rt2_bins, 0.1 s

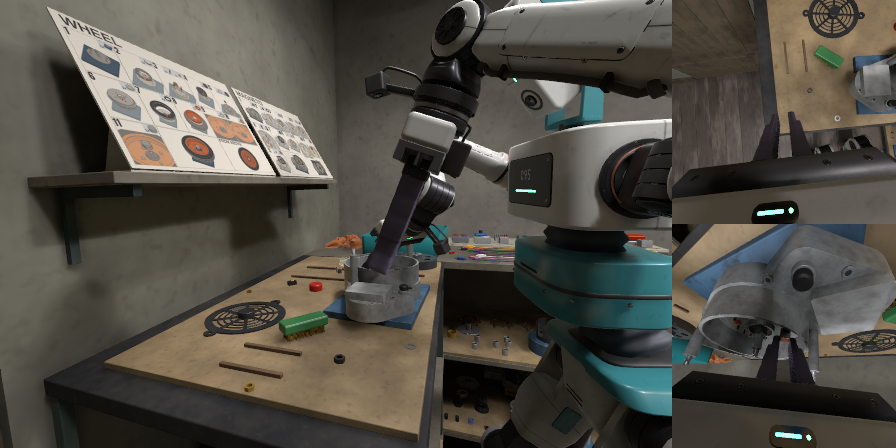R 471 -62 956, 52 -51 -69, 70 72 0, 17. L 428 320 1063, 37 -5 -93, -14 -99 0, 17. Base. Camera 413 709 1153, 18 -98 -11, -98 -18 -3

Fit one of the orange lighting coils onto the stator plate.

0 128 128 127 128 128 128 254 128 128 128 128 128 128 221 128 128 128
